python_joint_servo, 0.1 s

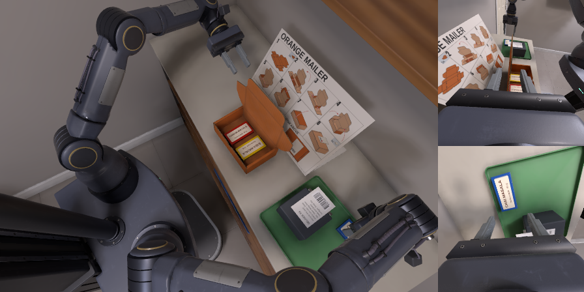R joints 33 44 20 62 -34 71 -88, 552 -452 117, 1 1 -100, -98 21 0, 72. L joints 1 54 -19 54 60 98 66, 598 120 250, -12 -93 -35, -99 11 4, 40. Torso joints 554. Base. Camera 231 -288 865, 21 35 -91, 78 -62 -6
right.servo_j([0.582, 0.764, 0.346, 1.090, -0.585, 1.241, -1.531])
right.gripper.move(0.072)
left.servo_j([0.022, 0.943, -0.328, 0.941, 1.044, 1.712, 1.157])
left.gripper.move(0.040)
torso.move(0.554)
base.move(0.000, 0.000, 0.000)

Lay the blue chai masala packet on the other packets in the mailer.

right.servo_j([0.625, 0.847, 0.351, 0.976, -0.618, 1.258, -1.737])
left.servo_j([0.023, 0.944, -0.328, 0.940, 1.044, 1.713, 1.158])
